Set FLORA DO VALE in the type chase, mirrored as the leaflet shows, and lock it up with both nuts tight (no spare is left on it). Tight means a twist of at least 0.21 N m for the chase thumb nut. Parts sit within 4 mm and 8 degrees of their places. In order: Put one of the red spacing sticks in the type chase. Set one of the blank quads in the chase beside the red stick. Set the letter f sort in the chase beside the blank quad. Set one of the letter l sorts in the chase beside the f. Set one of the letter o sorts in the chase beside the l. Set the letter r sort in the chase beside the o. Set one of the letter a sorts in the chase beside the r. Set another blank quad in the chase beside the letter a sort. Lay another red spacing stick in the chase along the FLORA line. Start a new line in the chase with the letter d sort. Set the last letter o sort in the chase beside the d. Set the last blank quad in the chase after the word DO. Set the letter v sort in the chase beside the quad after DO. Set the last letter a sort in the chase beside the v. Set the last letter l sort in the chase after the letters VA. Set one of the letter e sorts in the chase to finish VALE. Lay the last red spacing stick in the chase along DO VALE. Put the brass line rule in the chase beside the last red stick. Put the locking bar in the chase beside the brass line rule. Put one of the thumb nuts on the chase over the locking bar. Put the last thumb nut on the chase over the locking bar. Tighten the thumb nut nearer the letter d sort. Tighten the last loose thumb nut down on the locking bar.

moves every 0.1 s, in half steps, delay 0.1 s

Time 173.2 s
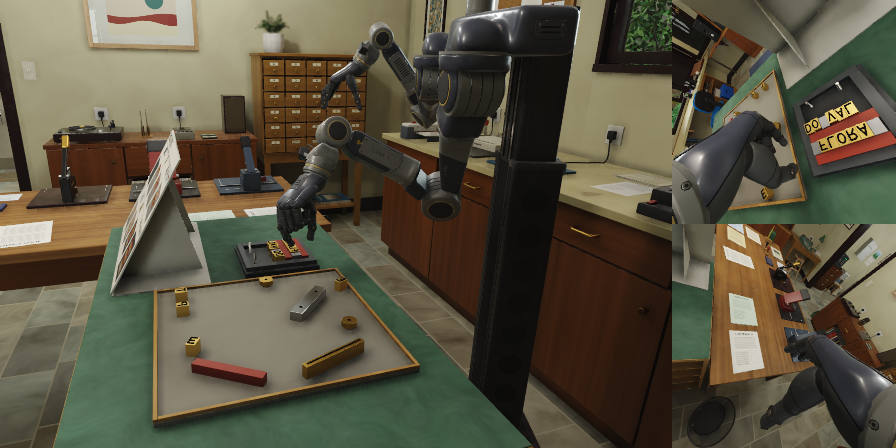C520 R506539636500600500405500530096t515488623i521606624m504606625r487607622l472604602e578543655 L484597490517598489583492555017t515476624i515430626m506457573r490459565l479461559e565581518

L580514407480472496500e553520438
L559526429486478497500e555486510
L539536453490486498500e547456574
L524530477493492496500e526458567
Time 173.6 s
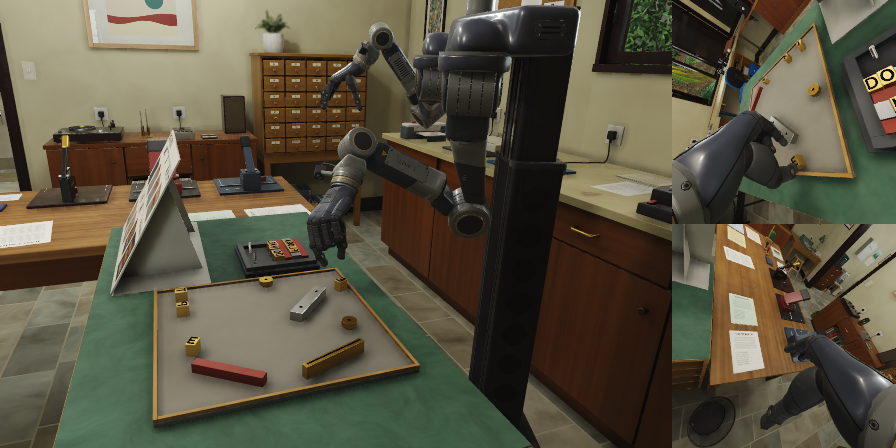C520 R506539636500600500405500530096t515488623i521606624m504606625r487607622l472604602e578543655 L501600471521596480571499571017t515476624i515430626m506457574r490460566l479461559e578584509

L510516492497498497500e508476537
hold
hold
hold
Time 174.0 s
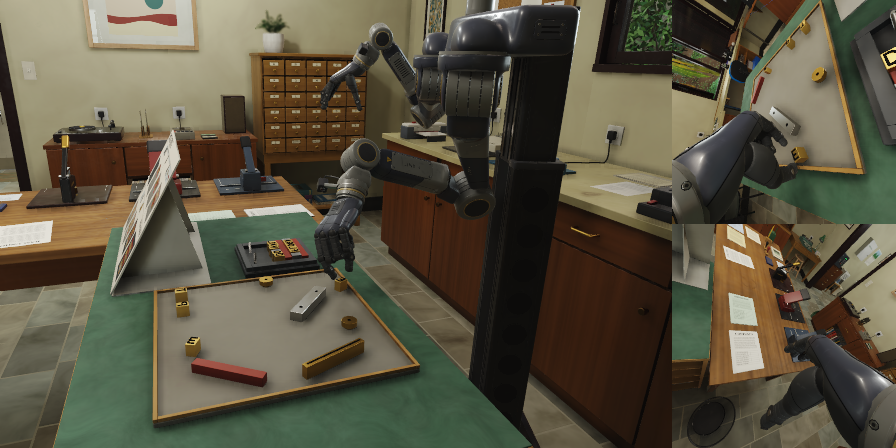C520 R506539636500600500405500530096t515488623i521606624m504606625r487607622l472604602e578543655 L503604468524595478568500573017t515476624i515430626m506457574r490460566l479461559e581578519

hold
hold
hold
L502500500
hold
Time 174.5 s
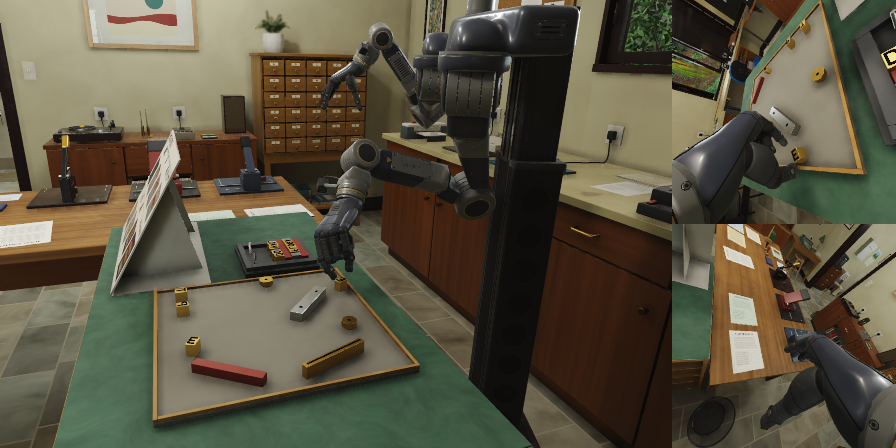C520 R506539636500600500405500530096t515488623i521606624m504606625r487607622l472604602e578543655 L503604468524595478568500573017t515476624i515430626m506457574r490460566l479461559e581578519

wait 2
L502506498e502494509
L502514498e504488517
L502522498e505482524
L500524498500502500500e504478528
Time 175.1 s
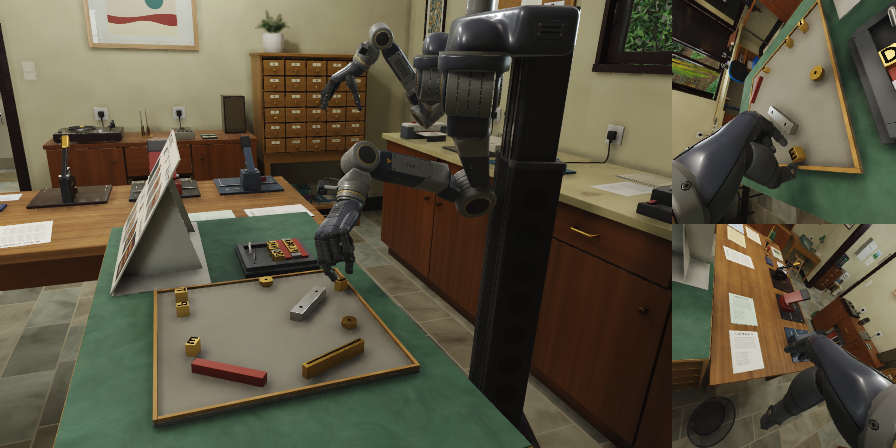C520 R506539636500600500405500530096t515488623i521606624m504606625r487607622l472604602e578543655 L504605468524595478568500573017t515476624i515430626m506457574r490460566l479461559e582577521

L500516498e500480527
L502508498e500486520
L502502498e500492510
hold
